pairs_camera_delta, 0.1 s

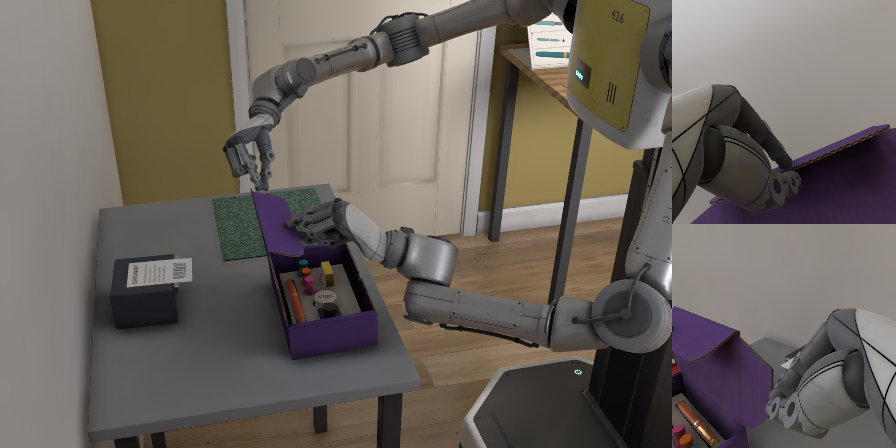R -146 -77 1532, 26 95 -17, -78 10 -62, 0, tips 17 43 134, 19 55 136, 7 47 74, -11 45 66. L -65 15 1354, -94 22 25, 33 77 55, 0, tips 18 -46 132, 16 -70 137, 7 -48 68, -12 -47 60. Base. Camera 898, 0 -86 -52

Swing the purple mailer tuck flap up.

R: position x=+0 y=+0 z=+0 rotation rx=+0.1 ry=+0.0 rz=+0.1 grip=+1 thumb thumb_x=+1 thumb_y=+4 thumb_z=-1 index index_x=+0 index_y=-3 index_z=-2 middle middle_x=+0 middle_y=+0 middle_z=+0 ring ring_x=+0 ring_y=+0 ring_z=+1 | L: position x=-4 y=+7 z=+3 rotation rx=+1.2 ry=+3.0 rz=-5.9 grip=+1 thumb thumb_x=-1 thumb_y=+7 thumb_z=+1 index index_x=+0 index_y=+1 index_z=-2 middle middle_x=+0 middle_y=+0 middle_z=+2 ring ring_x=+0 ring_y=+1 ring_z=+3 | base forward=+0 left=+0 turn_left=+0.0
